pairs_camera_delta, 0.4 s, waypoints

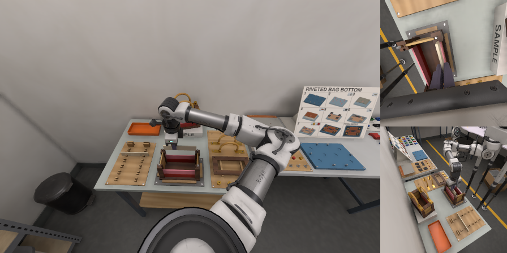R -75 95 635, 0 71 70, 3 -70 71, 4. Base. Camera 666, 0 -72 -70

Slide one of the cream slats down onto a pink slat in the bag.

position x=-1 y=+8 z=+6 grip=-4 | base forward=+0 left=+0 turn_left=+0.0
